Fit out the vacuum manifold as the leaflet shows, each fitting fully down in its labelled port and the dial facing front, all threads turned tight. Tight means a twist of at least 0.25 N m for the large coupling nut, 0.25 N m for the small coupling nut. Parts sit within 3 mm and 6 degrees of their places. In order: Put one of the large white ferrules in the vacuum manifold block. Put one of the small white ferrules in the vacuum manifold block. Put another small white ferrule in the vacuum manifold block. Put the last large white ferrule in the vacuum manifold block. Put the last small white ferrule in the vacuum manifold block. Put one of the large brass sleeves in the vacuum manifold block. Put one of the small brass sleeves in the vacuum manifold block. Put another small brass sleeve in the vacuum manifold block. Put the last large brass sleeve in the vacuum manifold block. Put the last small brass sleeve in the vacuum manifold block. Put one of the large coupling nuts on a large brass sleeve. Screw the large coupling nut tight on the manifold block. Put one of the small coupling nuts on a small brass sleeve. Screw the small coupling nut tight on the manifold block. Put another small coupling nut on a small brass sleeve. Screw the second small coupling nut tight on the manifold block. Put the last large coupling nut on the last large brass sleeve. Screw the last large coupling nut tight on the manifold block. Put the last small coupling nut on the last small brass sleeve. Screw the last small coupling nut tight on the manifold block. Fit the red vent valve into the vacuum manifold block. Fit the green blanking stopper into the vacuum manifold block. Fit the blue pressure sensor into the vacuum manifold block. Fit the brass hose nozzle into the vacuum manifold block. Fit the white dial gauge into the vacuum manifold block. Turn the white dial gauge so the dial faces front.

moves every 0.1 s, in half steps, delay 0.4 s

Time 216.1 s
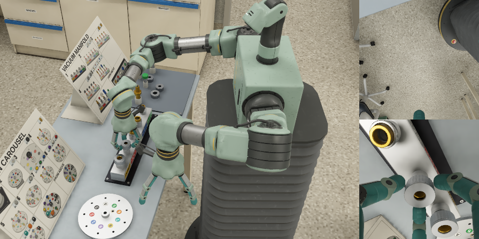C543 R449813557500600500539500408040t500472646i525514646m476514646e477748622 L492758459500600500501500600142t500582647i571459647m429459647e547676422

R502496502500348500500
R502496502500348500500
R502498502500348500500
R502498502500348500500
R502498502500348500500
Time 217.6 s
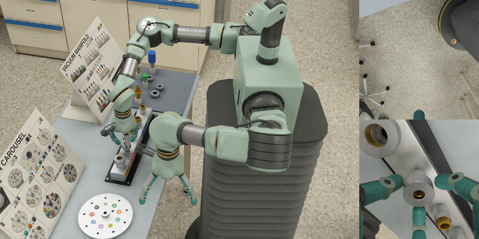C543 R450813557500600500473500596043t500470646i526515646m474515646e474728618 L492758459500600500501500600142t500582647i571459647m429459647e547676422

R502496502500354500500t500504500i496498500m504498500
R504498502500394500500t500504500i496498500m504498500
R502498502500448500500t500504500i499499500m504498500
R502498502500522500500t500507497i490494496m509494496
R502498502500584500500t500513494i482489491m517490491
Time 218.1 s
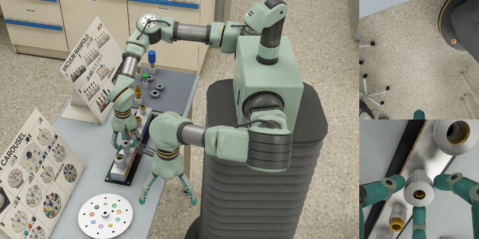C543 R449813557500600500403500526040t500472646i524514646m475514646e474723616 L492758459500600500501500600142t500582647i571459647m429459647e547676422

R502498502500624500500
R502498502500642500500t500511495i484491492m514491493e499526506
R502496502500650500500i484492492
R502496502500652500500t500512495m514491493
R502496502500654502500t500514494i482491491m516490491
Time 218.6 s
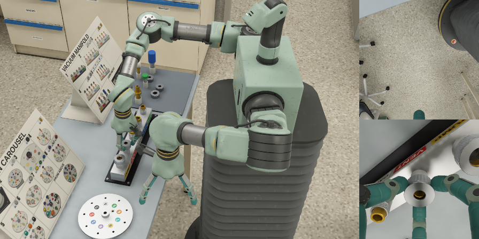C543 R449813557500600500401500489031t500477646i521512646m480512646e474722616 L492758459500600500501500600142t500582647i571459647m429459647e547676422

R502496502500654502500t500516493i479489489m519489490
R502496502500652502500t500518492i477488487m521487488
R502496502500652500500
R502496502498652500500
R502496502500654500500
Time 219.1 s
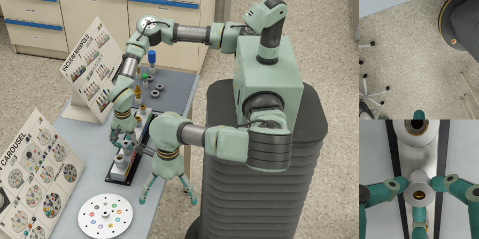C543 R449813557500600500429500571030t500477646i521511646m480512646e474727617 L492758459500600500501500600142t500582647i571459647m429459647e547676422

R502496502500654500500e503536506
R502496502500654500500
R501496504500654500500
R501496504500654500500t500517492i478489488
R503496504500654500500
